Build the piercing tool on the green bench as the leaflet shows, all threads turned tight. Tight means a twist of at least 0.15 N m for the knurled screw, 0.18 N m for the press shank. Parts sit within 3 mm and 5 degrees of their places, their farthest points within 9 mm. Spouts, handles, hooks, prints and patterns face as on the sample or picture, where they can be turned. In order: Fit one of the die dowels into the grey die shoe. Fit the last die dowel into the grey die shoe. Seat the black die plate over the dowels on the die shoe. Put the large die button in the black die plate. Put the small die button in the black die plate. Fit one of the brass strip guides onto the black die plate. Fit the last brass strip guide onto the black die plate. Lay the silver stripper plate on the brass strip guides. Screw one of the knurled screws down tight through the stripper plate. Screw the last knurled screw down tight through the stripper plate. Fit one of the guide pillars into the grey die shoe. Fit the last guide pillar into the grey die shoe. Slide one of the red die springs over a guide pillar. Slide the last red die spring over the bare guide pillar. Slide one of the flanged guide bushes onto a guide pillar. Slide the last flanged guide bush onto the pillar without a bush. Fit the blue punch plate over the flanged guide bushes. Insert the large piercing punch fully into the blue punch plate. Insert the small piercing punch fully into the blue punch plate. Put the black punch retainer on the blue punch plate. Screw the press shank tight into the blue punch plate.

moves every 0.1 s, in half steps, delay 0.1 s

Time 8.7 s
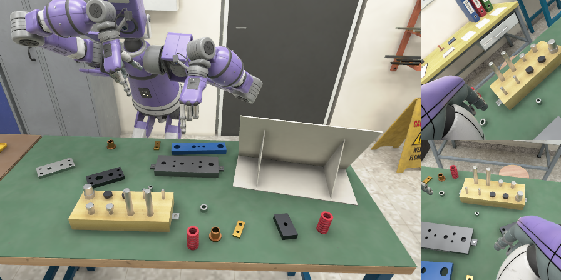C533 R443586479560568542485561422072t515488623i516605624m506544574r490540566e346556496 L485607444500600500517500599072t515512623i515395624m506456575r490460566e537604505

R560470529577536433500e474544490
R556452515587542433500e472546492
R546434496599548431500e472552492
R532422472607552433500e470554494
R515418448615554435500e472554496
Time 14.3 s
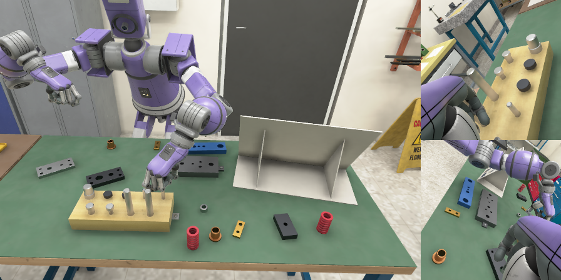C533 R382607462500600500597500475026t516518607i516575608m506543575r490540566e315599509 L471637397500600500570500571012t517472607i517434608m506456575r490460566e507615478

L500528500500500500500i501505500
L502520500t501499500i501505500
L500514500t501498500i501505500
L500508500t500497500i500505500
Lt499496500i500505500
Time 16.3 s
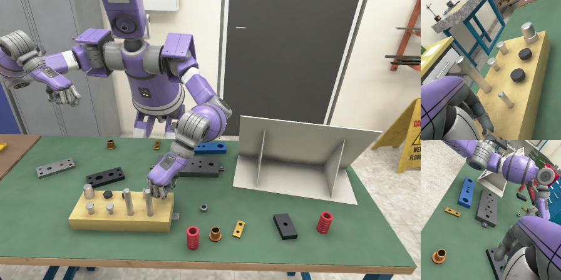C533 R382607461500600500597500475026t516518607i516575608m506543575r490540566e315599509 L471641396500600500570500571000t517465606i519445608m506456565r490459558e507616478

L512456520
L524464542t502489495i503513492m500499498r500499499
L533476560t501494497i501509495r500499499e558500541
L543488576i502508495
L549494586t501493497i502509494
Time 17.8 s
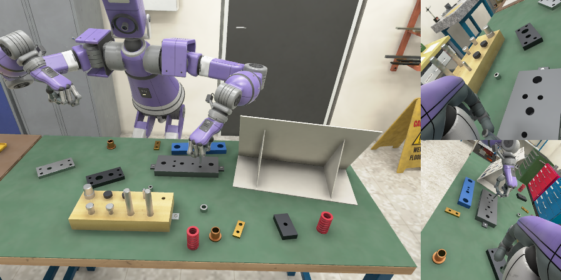C533 R382607462500600500597500475026t516518607i516575608m506543575r490540566e315600509 L495641440500600500571500571000t517465606i519446608m506455563r490457555e545595522

Le500496500
hold
hold
L500502500490500502500t501494497i501508495
L500504498482500502500t501493497
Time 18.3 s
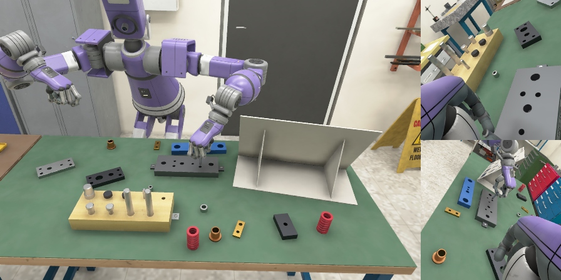C533 R382607461500600500597500475026t516518607i516575608m506543575r490540566e315600508 L495641440499600497571503571000t518465606i519446608m506455563r490457555e545588523

L502506498i502509494
L500508498496500502500t501491496
L502510500t501490496i502511493
L500512500
L498512500
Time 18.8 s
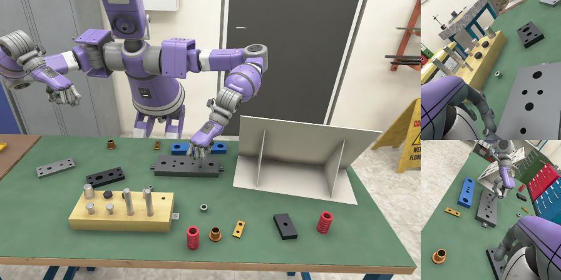C533 R382607461500600500597500475026t516518607i516575608m506543575r490540566e316600508 L495643440499600492570507571000t517465606i521446608m506455563r490457555e545582525

L500514500500500500500t502489495i501512493
Lt502487494i502513492
Lt503486493i503514490
hold
hold
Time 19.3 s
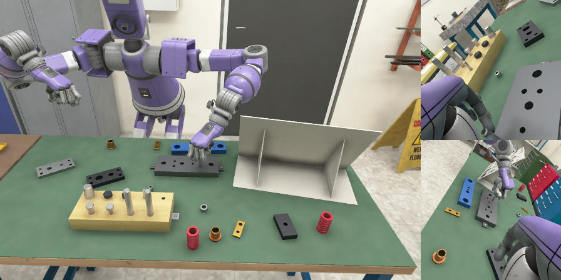C533 R382607462500600500597500475026t516518607i516575608m506543575r490540566e315600508 L495644439498600491570508571000t517465606i519446608m506455563r490457555e545582524

L498510500
hold
L502510502
L504510506
L500510502
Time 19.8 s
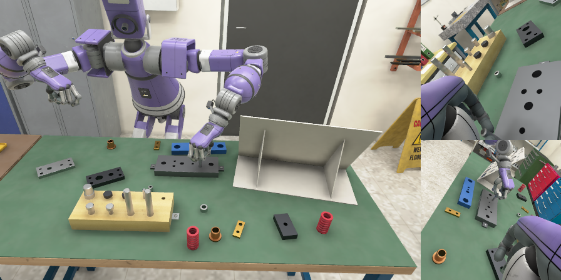C533 R382607462500600500597500475026t516518607i516575608m506543575r490540566e315600508 L495644440499600491570508571000t517465606i519446608m506455563r490457555e545582525

L496508498
L498508498
L502508502
hold
L502508502
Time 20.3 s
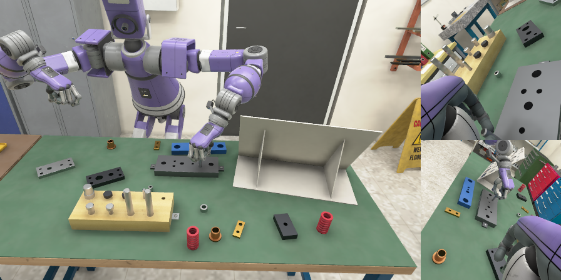C533 R382607462500600500597500475026t516518607i516575608m506543575r490540566e315600508 L495644440499600491570507571000t517465606i519446608m506455563r490457555e545582525

hold
hold
L500506500t501493497i501508495
L500504500t500499500i500501500
L500502500t500501500i500499500
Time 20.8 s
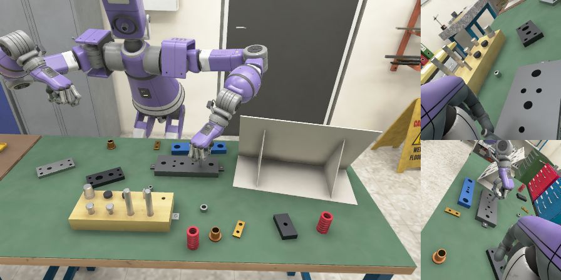C533 R382607462500600500597500475026t516518607i516575608m506543575r490540566e315600508 L495644440499600491570507571000t517465606i519446608m506455563r490457555e545582524

L500500500t500502500i500498500
L500494500508500498500t500503501i500498500
L500486500516500498500t500504501i500497500e500530484
L492486504512502500500t500504500i499496500e502576492
L490490512500502506500t500501500i499494500m500501505r500502504e500638510
L490492518490500510500t500499500m500502507r500501505e494638524
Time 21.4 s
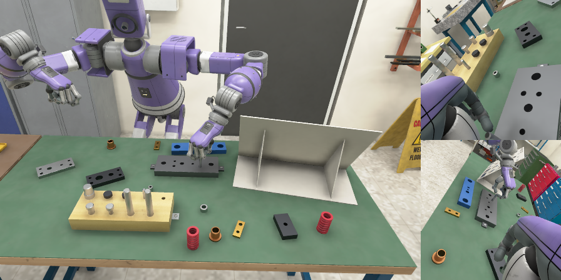C533 R382607461500600500597500475026t516518607i516575608m506543575r490540566e315600509 L494641440498600498571502570007t517470606i518441608m506455563r490457555e545599523

L496500526488496512500t500498500m500501509r500501505e490610540
L488502526486498514500m500500506r500501506
L488508518486500514500m500499504r500501505
L494512510486500512500i500501499m500500502r500501505
L498510506492500508500m500500502
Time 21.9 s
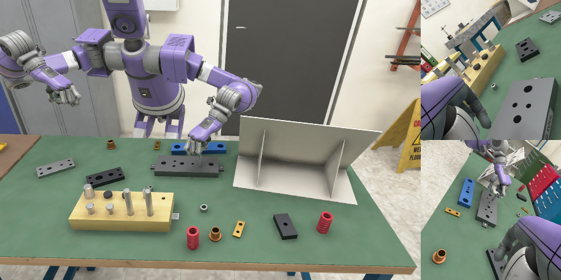C533 R382607462500600500597500475026t516518607i516575608m506543575r490540566e315600509 L491642445487598487569519570007t517469606i518437608m506456573r490459564e542623533

hold
hold
hold
hold
L500504500
L500510500
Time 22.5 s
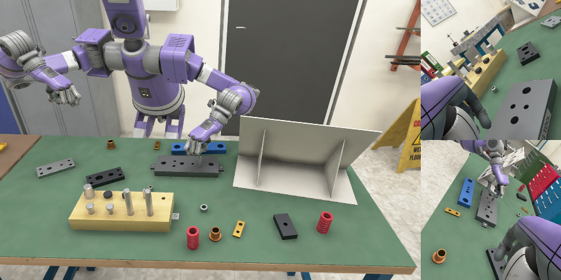C533 R382607462500600500597500475026t516518607i516575608m506543575r490540566e316600509 L491643446484597484569522569007t517469606i518438608m506457574r490460566e541624534

L500514500
L500512500
L500510502
L498510502
L498514502
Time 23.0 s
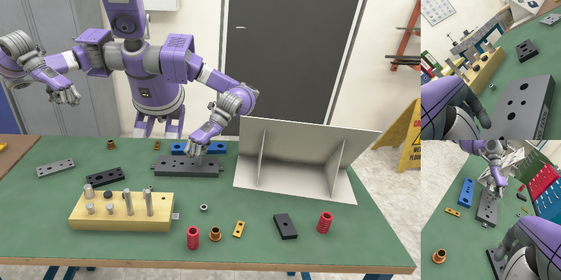C533 R382607462500600500597500475026t516518607i516575608m506543575r490540566e316600509 L491645446484597484569523569007t517469606i518438608m506457574r490459566e541625535

L500522502
L500528502
L500532502
L500536502
L500542502
